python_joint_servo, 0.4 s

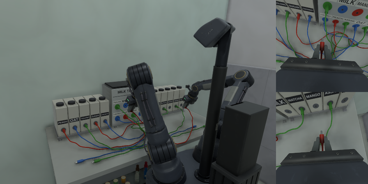R joints -105 -22 -111 106 -54 41 21, 492 -387 131, 50 -5 -87, -10 -100 0, 14. L joints -25 13 2 108 -45 50 54, 479 128 200, 50 5 -87, 10 -99 0, 14. Torso joints 428. Base. Camera -468 657 632, 82 -50 -27, -52 -86 3
right.servo_j([-1.827, -0.377, -1.929, 1.844, -0.945, 0.718, 0.366])
right.gripper.move(0.014)
left.servo_j([-0.428, 0.219, 0.040, 1.878, -0.787, 0.869, 0.944])
left.gripper.move(0.014)
torso.move(0.428)
base.move(0.000, 0.000, 0.000)

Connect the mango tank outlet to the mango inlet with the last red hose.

right.servo_j([-2.041, -0.577, -2.046, 1.675, -1.068, 0.781, 0.328])
right.gripper.move(0.000)
left.servo_j([-0.515, 0.463, 0.078, 1.656, -0.796, 0.888, 0.960])
left.gripper.move(0.000)
